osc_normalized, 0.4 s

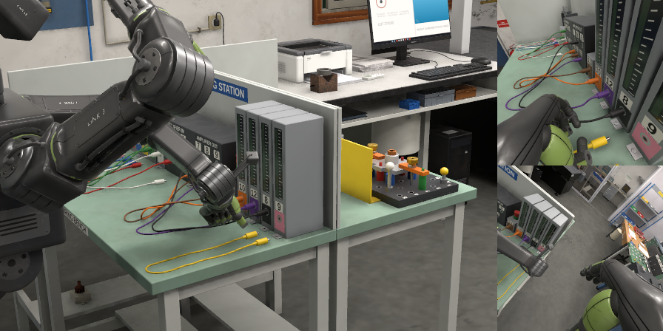R 301 -169 440, 0 0 -100, 100 0 0, 96, tips 15 -12 123, 21 106 124, 4 106 125, -13 107 122, -28 104 102. L 555 38 40, 51 2 -86, 0 -100 -2, 7, tips 18 -31 106, 18 -63 108, 6 -44 74, -10 -40 66, -22 -39 59. Base. Camera -258 -1347 710, 50 81 -31, 85 -53 -3

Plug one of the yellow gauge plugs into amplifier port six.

[0.002, 0.003, 0.000, 0.000, 0.000, 0.000, -1.00, 0.000, 0.000, 0.000, 0.000, 0.000, 0.000, 0.000, 0.000, 0.000, 0.000, 0.000, 0.000, 0.000, 0.000, 0.000, -0.014, -0.042, -0.025, 0.005, 0.005, -0.008, 0.86, 0.000, 0.000, 0.000, 0.000, 0.000, 0.000, 0.000, 0.000, 0.000, 0.000, 0.000, 0.000, 0.000, 0.000, 0.000, 0.000, 0.000, 0.000]
